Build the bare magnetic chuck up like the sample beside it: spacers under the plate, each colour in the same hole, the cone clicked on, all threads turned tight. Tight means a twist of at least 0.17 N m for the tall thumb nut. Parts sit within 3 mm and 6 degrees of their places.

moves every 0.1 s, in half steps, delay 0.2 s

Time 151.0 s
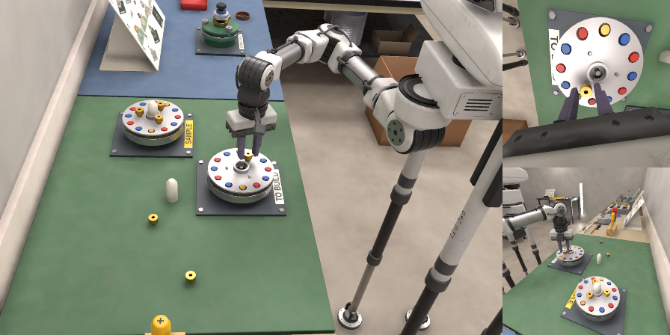C540 R512692492501600501414501450029e562648565

R500500500500388500500e503488499
R500500500500386500500e501490498
R501500498500386500500
R500500500500388500500e493530500
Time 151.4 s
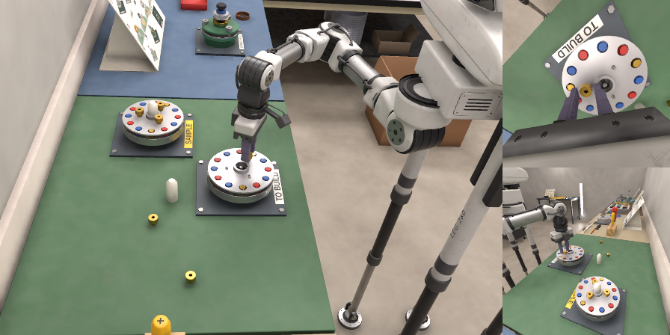C540 R512692492501600501477501403029e562647565

R500500500500388500500
R500500500500394500500e492524497
R500500500500432500500
R500500500500474500500
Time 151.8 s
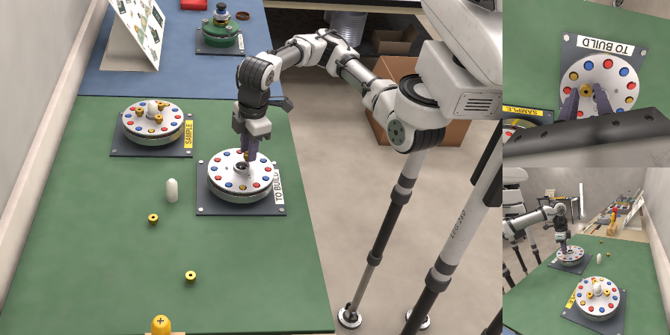C540 R512692492501600501555500416029e561652565

hold
R500500500500500500471
hold
hold
hold
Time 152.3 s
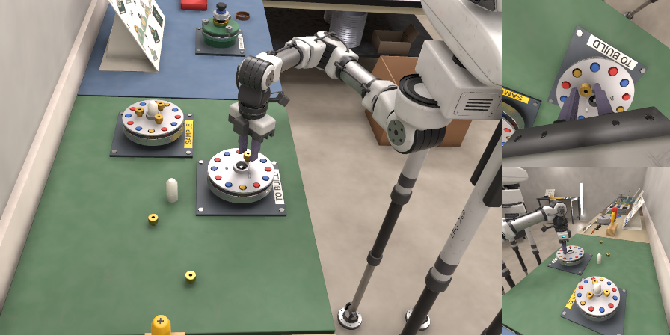C540 R512692492501600501571500429029e561654564

hold
hold
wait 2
R501500498500546500500e506476502
R500500500500590500500e514436500
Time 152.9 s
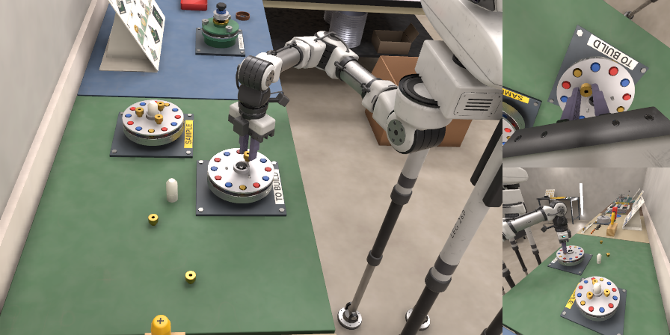C540 R512692492500600501571500429022e561654565

R500500500500612500500e518436502
R500500500500612500500e513452499
R500500500500612500500
R500500500500612500500e509464497
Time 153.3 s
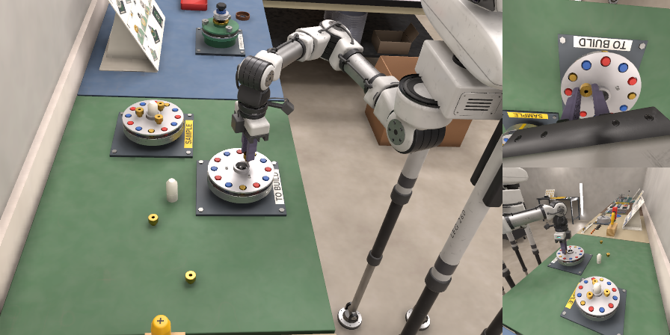C540 R512692492501600501527501404021e563645565

R500500500500614500500
R500500500500614500500
R500500500500612500500
R500500500502612501500
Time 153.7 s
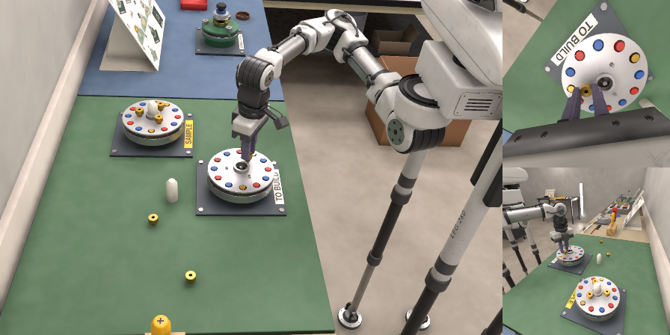C540 R512692492501600501448501414021e565638564

R500500500502614501500e509466494
R500500500500614500500
R500500500499612502500
R500500500499612502500e503496499
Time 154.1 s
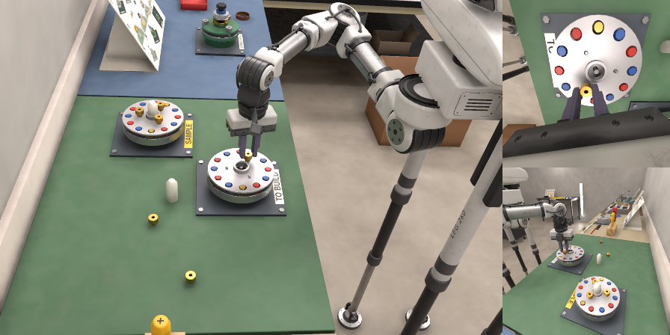C540 R512692492501600501402501479021e566632563

R500500500500614500500e497506501
R500500500500614500500
R500500500500612500500e497506501
R500500500500612500500
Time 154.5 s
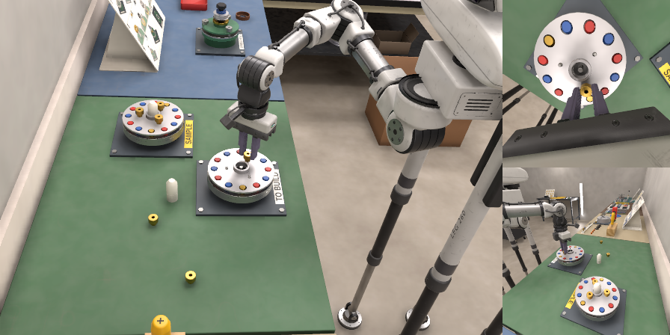C540 R512692492501600500418500557021e567630563

R500500500500612500500e498500499
R500500500500614500500e500498500
R500500500500614500500e501496498
R500500500500614500500e499506502
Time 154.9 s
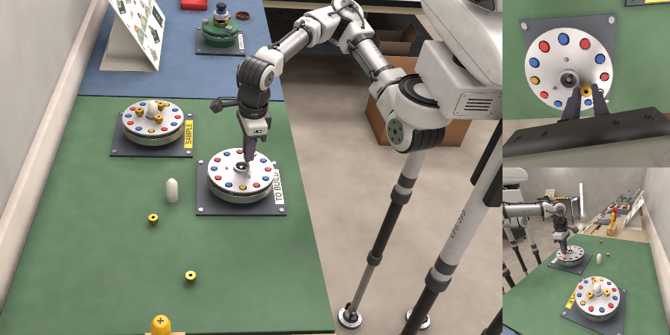C540 R512692492501600500485500599021e567629563

R500500500500612500500
R500500500500612500500e497506501
R500500500500614500500
R500500500500614500500e502490497
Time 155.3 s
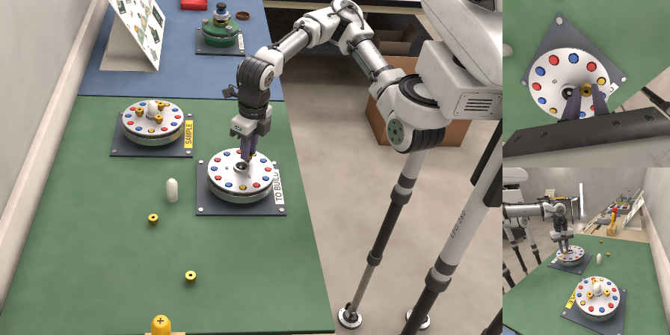C540 R512692492501600500562499579021e567629563

R500500500502612501500e499504502
R500500500502606501510
R500500500500568500508
R500500500500526500500
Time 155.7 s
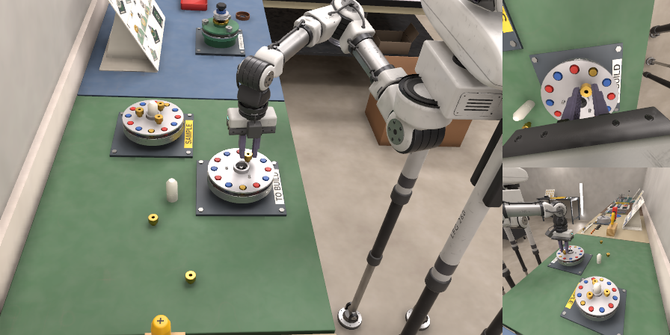C540 R512692492501600501600499509021e567629563

hold
hold
hold
R500500500500492500500
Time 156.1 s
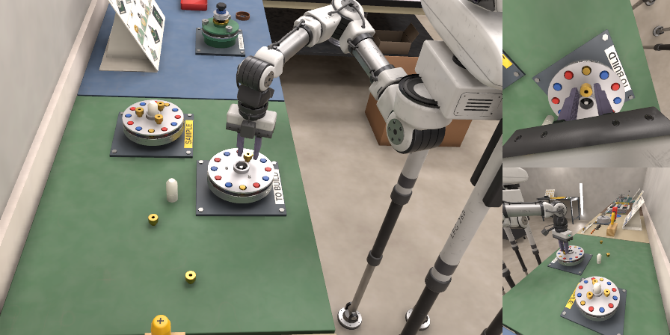C540 R512692492501600501598499478029e567628562

R500500500500454500500
R500500500500414500500e494528508
R500500500500392500500
R500500500500388500500
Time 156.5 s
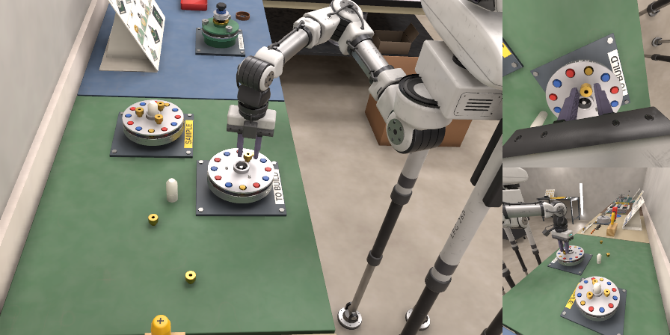C540 R512692492501600501600499500029e567630563

R500502500500388500500e493538507
R500500500501388498500
R500500500501386498500e491532503
R500500500500386500500
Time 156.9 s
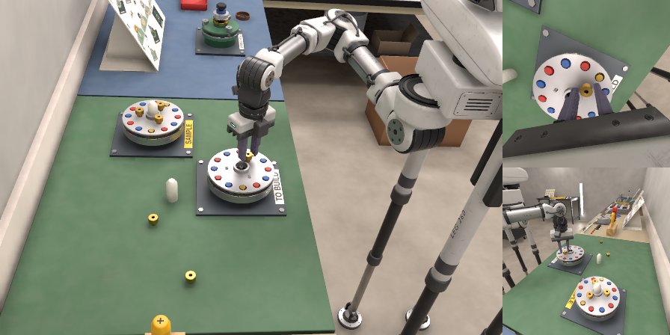C540 R512692492500600500569499572029e565638564

R500500500500388500500e493530503
R501500498500388500500
R500500500501386498500
R500502500501386498500e499504502
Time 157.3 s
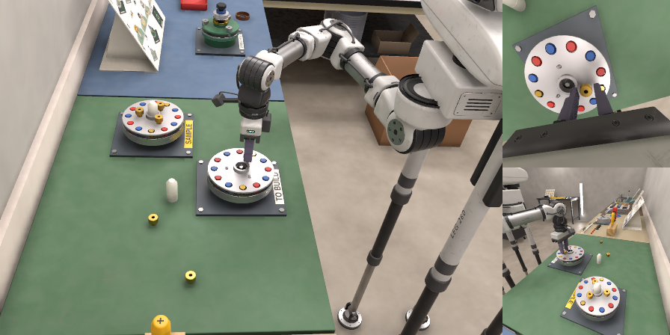C540 R512692492500600500495500600029e563645565

R500502500500388500500e504486501
R500500500500388500500
R500500500500388500500e496518499
R500500500500386500500e501492498
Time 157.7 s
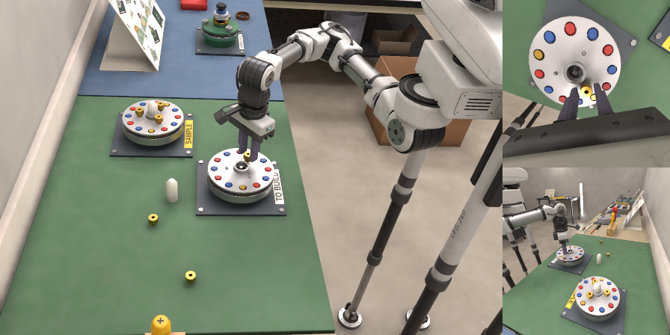C540 R512692492501600501423500564029e563647565

R500500500500386500500e503486499
R500498500500388500500
R500500500500388500500e500502500
R500502500500386500500e503488499
